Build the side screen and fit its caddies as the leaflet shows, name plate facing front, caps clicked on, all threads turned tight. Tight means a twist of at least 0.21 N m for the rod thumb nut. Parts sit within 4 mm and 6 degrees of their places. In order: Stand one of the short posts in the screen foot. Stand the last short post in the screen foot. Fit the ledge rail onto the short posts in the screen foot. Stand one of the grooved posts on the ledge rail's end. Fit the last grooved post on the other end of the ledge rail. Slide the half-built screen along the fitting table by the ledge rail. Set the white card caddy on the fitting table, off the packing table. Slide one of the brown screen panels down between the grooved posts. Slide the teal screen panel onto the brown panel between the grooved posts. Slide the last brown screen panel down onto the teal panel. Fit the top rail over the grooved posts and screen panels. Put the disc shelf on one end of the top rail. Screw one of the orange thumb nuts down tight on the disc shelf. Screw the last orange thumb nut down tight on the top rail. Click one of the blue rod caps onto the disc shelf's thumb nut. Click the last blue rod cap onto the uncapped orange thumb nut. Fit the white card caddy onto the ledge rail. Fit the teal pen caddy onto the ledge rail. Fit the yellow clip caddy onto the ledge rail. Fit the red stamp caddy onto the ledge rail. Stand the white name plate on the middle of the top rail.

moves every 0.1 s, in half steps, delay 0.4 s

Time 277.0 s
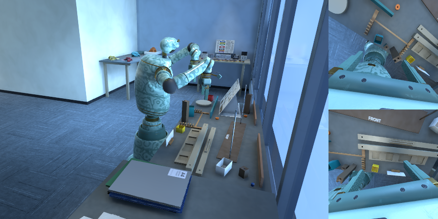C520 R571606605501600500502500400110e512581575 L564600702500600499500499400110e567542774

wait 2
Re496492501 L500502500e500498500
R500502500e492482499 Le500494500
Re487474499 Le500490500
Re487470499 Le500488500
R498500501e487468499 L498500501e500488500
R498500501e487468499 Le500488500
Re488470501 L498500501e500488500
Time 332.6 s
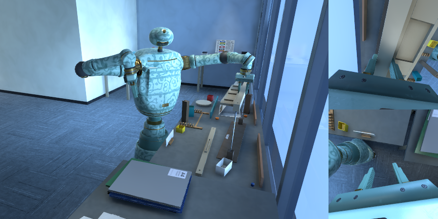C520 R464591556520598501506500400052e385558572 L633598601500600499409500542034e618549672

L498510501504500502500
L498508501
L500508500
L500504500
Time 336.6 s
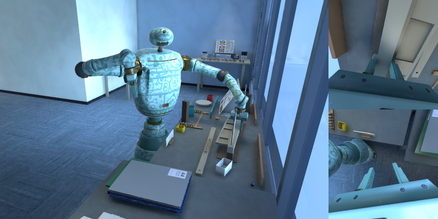C520 R464591556520598501506500400052e385558572 L633664601500600499409500542034e615583667

hold
hold
hold
L502500499
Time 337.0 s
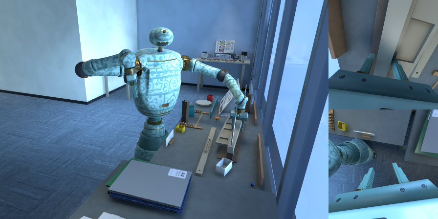C520 R463591556520598501506500400052e385558572 L633664601500600500409500542050e615583666

hold
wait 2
L501490502
L501480502e506482505
L498464501
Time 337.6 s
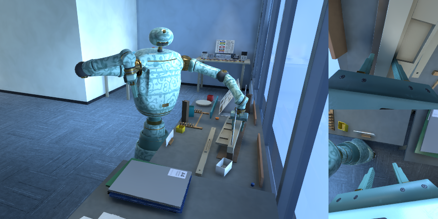C520 R464591556520598501506500400052e385558572 L633664601500600500409500542050e615583666

L494452499498498501503
L485440496496494501500
L471438494491490501500
L453446490487486502500
L437456484482480503503
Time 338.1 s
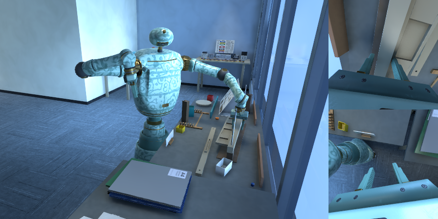C520 R464591556520598501506500400052e385559572 L633660601501600500409501542050e616580667

L423462479480474503500
L416466480477472502500
L413466479475472503500e505482516
L413468479474472504504
